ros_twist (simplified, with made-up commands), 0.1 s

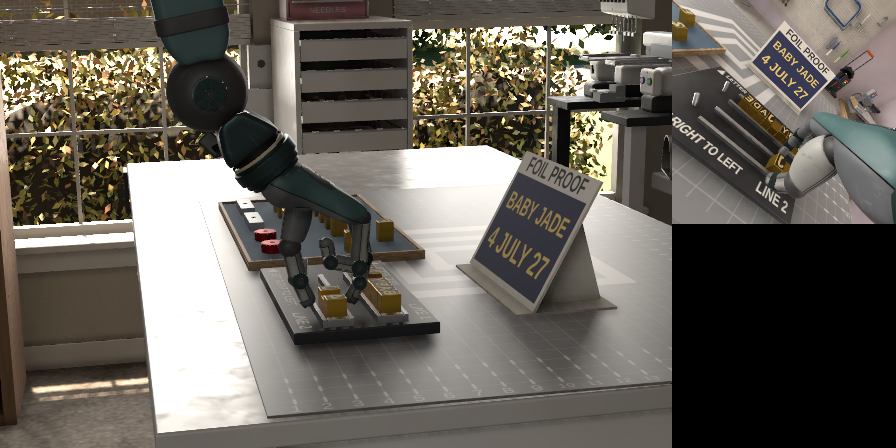R 67 -551 39, 0 0 -100, -2 -100 0, 17, tips 15 25 124, 16 69 125, 6 44 69. Base. Camera -991 -353 348, 96 -19 -22, -20 -98 -2

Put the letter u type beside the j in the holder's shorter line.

twist: {linear: {x: 0.000, y: 0.000, z: 0.020}, angular: {x: 0.00, y: 0.00, z: 0.00}}
gripper: {position: 0.017}
thumb: {thumb_x: 0.000, thumb_y: 0.000, thumb_z: 0.000}
index: {index_x: 0.000, index_y: 0.000, index_z: 0.000}
middle: {middle_x: 0.000, middle_y: -0.002, middle_z: 0.011}
cmd_vel: {linear: {x: 0.000, y: 0.000}, angular: {z: 0.00}}
